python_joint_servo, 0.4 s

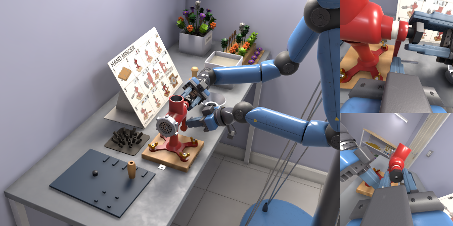R joints -20 13 68 93 -70 -139, 484 153 156, 0 100 0, 76 0 64, 37. L joints -10 -27 115 -14 -29 16, 456 173 82, 87 -4 -50, -5 -100 0, 0. Torso joints 769. Base. Camera 45 1263 901, 35 -76 -55, -91 -42 1
right.servo_j([-0.346, 0.233, 1.195, 1.618, -1.227, -2.421])
right.gripper.move(0.037)
left.servo_j([-0.180, -0.466, 2.000, -0.240, -0.502, 0.281])
left.gripper.move(0.000)
torso.move(0.769)
base.move(0.000, 0.000, 0.000)

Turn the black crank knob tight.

right.servo_j([-0.345, 0.236, 1.191, 1.620, -1.231, -1.754])
right.gripper.move(0.027)
